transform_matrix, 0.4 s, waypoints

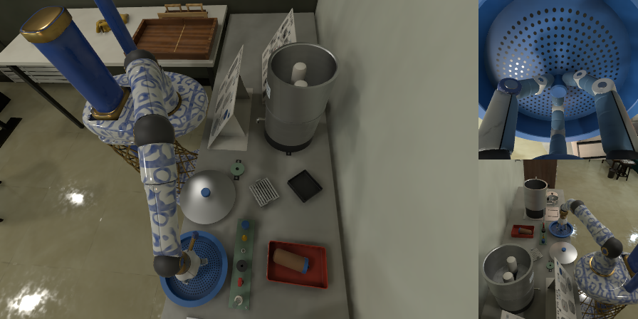R 255 -564 748, 1 0 -100, 77 -64 1, 15, tips 0 -15 144, 14 7 145, -14 7 145. Camera 478 -576 1593, -11 48 -87, 99 10 -7
matrix: 0.641 0.768 0.012 0.255 0.768 -0.641 -0.001 -0.564 0.007 0.010 -1.000 0.748; gripper: 0.015; thumb: 0.000 -0.015 0.144; index: 0.014 0.007 0.145; middle: -0.014 0.007 0.145

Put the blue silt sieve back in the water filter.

matrix: 0.596 0.803 0.014 0.255 0.803 -0.596 -0.003 -0.563 0.005 0.013 -1.000 0.832; gripper: 0.001; thumb: 0.000 0.007 0.130; index: -0.015 -0.009 0.121; middle: 0.014 -0.007 0.123
